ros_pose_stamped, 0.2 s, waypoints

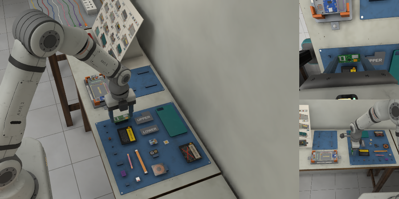R 486 208 33, 0 0 -100, 100 5 0, 69. Camera 291 -598 965, 26 66 -71, 94 -35 2
pose: {position: {x: 0.4856, y: 0.2081, z: 0.0327}, orientation: {x: -0.690, y: -0.724, z: 0.003, w: 0.000}}
gripper: {position: 0.0691}

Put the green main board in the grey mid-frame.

pose: {position: {x: 0.4806, y: 0.2428, z: 0.0515}, orientation: {x: -0.694, y: -0.720, z: 0.005, w: 0.001}}
gripper: {position: 0.0654}
